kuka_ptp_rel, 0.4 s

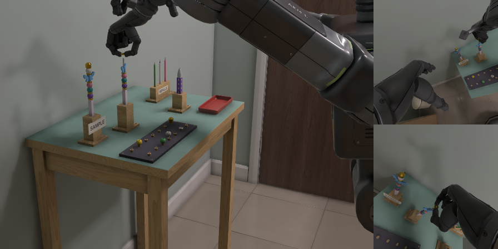R joints 107 33 -84 75 -115 79 -127, 667 -197 206, 0 0 -100, 99 -17 0, 2, tips 16 34 106, 19 57 108, 6 44 66, -10 41 59, -22 40 54. L joints 131 24 -82 90 87 -96 66, 502 54 377, 0 0 -100, -100 0 0, 96, tips 15 12 123, 21 -106 124, 4 -106 125, -13 -107 122, -28 -104 102. Torso joints 204. Camera 155 1012 507, 24 -90 -36, -96 -26 1

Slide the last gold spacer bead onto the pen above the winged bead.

R: PTP_REL {A1 -0.66, A2 0.24, A3 -0.25, A4 0.56, A5 -0.47, A6 -0.54, A7 0.55}
R: GRIP(0.0)
